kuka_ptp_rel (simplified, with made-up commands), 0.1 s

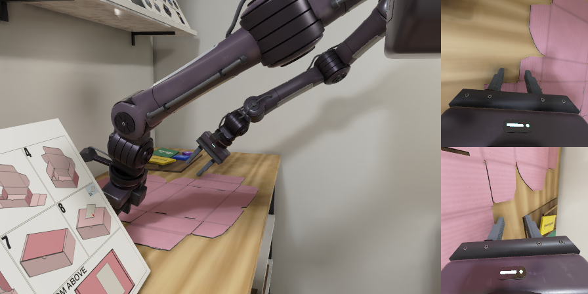R joints 46 25 -75 53 -13 -20 -9, 683 -148 832, 66 17 -73, 74 3 67, 45. L joints 52 33 -73 41 -36 3 93, 654 281 825, 43 -29 -86, 4 -94 34, 45. Torso joints 864. Base. Camera 167 857 1137, 38 -90 -20, -92 -39 2

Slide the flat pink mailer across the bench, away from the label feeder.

R: PTP_REL {A1 -0.38, A2 0.72, A3 -0.02, A4 1.36, A5 0.20, A6 -0.56, A7 0.11}
R: GRIP(45.3)
L: PTP_REL {A1 -0.55, A2 0.86, A3 0.30, A4 1.60, A5 0.17, A6 -0.59, A7 0.28}
L: GRIP(44.8)
